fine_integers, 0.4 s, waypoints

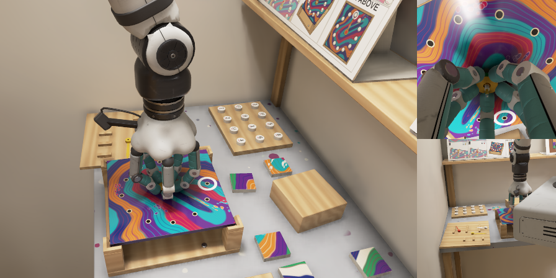R 349 -294 79, 0 0 -100, 76 -65 0, 19, tips 0 -18 146, 17 -6 146, 11 15 146, -9 14 146, -16 -5 146. Base. Camera -54 -497 510, 77 25 -59, 35 -94 5
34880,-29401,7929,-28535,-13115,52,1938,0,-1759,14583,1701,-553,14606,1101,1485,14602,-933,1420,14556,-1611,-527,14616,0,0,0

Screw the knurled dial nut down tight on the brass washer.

34927,-29409,7959,-31449,-209,5,444,0,-433,13867,-95,15,13499,4,-125,13535,61,-45,13513,222,93,13487,9,4,0
